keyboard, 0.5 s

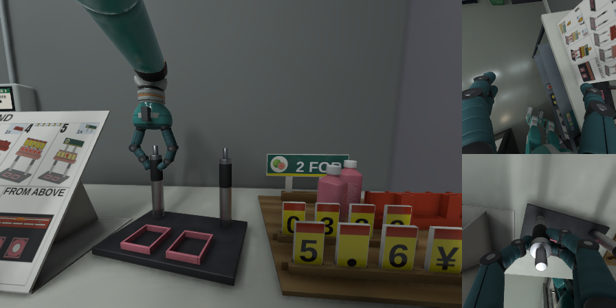R -193 66 386, 0 100 0, 100 0 9, 18, tips 0 -17 145, 12 18 146, -12 18 146. L -428 -150 -127, -37 86 35, 44 -17 88, 126, tips 0 75 145, 12 -74 147, -12 -74 147. Base. Head -46 6. Camera 226, 0 11 99, 100 0 0

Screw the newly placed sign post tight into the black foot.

R> d1 w1 e59 x15
